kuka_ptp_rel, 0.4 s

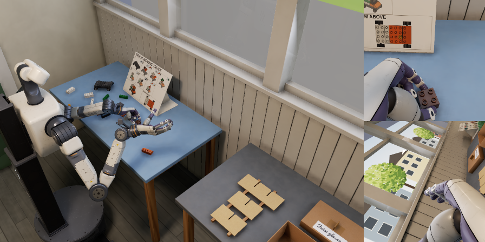R joints 1 28 22 137 -26 -53 140, 480 -470 367, 93 -1 36, -2 -100 1, 96, tips 15 -12 123, 21 106 124, 4 106 125, -13 107 122, -28 104 102. L joints 33 10 -49 99 6 -69 84, 582 -66 19, 17 -58 -80, -96 -28 0, 15, tips 15 -25 124, 15 -67 125, 7 -43 73, -10 -40 65, -21 -39 58. Torso joints 578. Base. Camera -291 -1488 1410, 51 57 -65, 74 -67 -2

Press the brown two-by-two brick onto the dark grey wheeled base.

L: PTP_REL {A1 0.21, A2 0.12, A3 0.21, A4 0.47, A5 0.33, A6 -0.53, A7 -0.15}
L: GRIP(0.2)
L: SET_thumb({thumb_x 1.9, thumb_y -17.6, thumb_z -8.9})
L: SET_index({index_x 2.8, index_y 16.5, index_z -9.8})
L: SET_middle({middle_x 0.1, middle_y -0.3, middle_z -4.6})
L: SET_ring({ring_x -0.1, ring_y 0.1, ring_z -4.3})
L: SET_little({little_x 0.2, little_y -1.3, little_z -3.6})
